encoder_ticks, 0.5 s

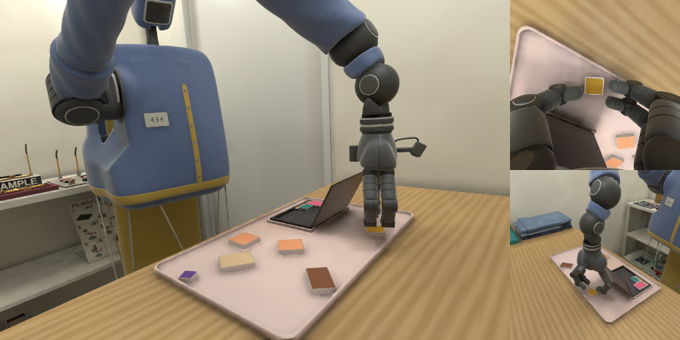R joints 123 -6 -130 96 -44 29 -117, 711 191 34, -1 0 -100, 63 -78 0, 36, tips 0 -30 159, 15 29 160, -15 29 160. Torso joints 540. Camera 1055 -328 260, -81 55 -18, 57 82 -7
3452,1978,574,3136,1547,2381,721,36,0,-30,159,15,29,160,-15,29,160,540

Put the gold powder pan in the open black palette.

3434,1982,585,3133,1529,2369,714,36,0,-30,159,15,29,160,-15,29,160,540
